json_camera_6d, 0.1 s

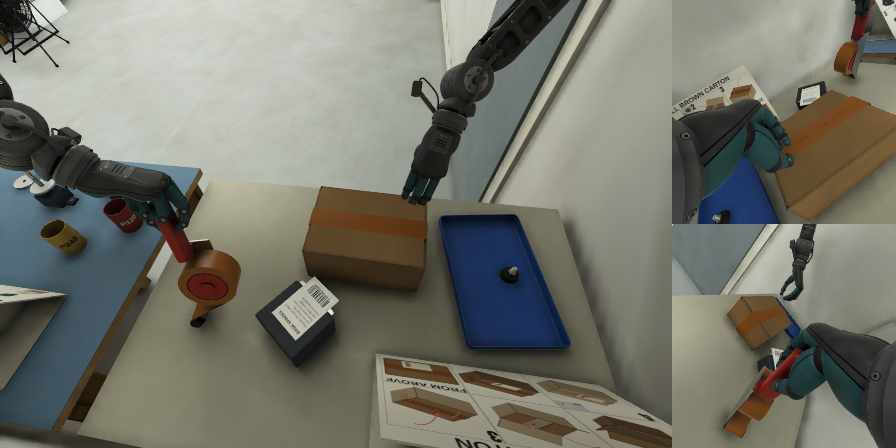R -285 -1 543, 19 74 65, 98 -21 -4, 16, tips 15 29 124, 23 61 125, 6 60 125, -10 43 55. L 154 -69 655, -17 62 76, 35 -69 64, 13, tips 15 -33 124, 21 -61 125, 4 -61 125, -12 -61 122. Base. Camera 1482, -4 -58 -81
{"right": {"position": [-0.285, -0.001, 0.543], "rotation": [-0.109, -0.637, 0.763, 0.976, -0.213, -0.038], "gripper": 0.016, "thumb": [0.015, 0.029, 0.124], "index": [0.023, 0.061, 0.125], "middle": [0.006, 0.060, 0.125], "ring": [-0.010, 0.043, 0.055]}, "left": {"position": [0.154, -0.069, 0.655], "rotation": [-0.923, -0.371, 0.103, 0.348, -0.689, 0.636], "gripper": 0.013, "thumb": [0.015, -0.033, 0.124], "index": [0.021, -0.061, 0.125], "middle": [0.004, -0.061, 0.125], "ring": [-0.012, -0.061, 0.122]}, "base": [0.000, 0.000, 0.000]}

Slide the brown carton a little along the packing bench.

{"right": {"position": [-0.286, 0.003, 0.546], "rotation": [-0.111, -0.631, 0.768, 0.978, -0.208, -0.029], "gripper": 0.001, "thumb": [0.016, 0.067, 0.108], "index": [0.021, 0.043, 0.117], "middle": [0.005, 0.036, 0.110], "ring": [-0.010, 0.042, 0.056]}, "left": {"position": [0.154, -0.068, 0.655], "rotation": [-0.923, -0.372, 0.103, 0.348, -0.688, 0.636], "gripper": 0.013, "thumb": [0.015, -0.033, 0.125], "index": [0.021, -0.060, 0.125], "middle": [0.004, -0.061, 0.125], "ring": [-0.012, -0.061, 0.122]}, "base": [0.000, 0.000, 0.000]}
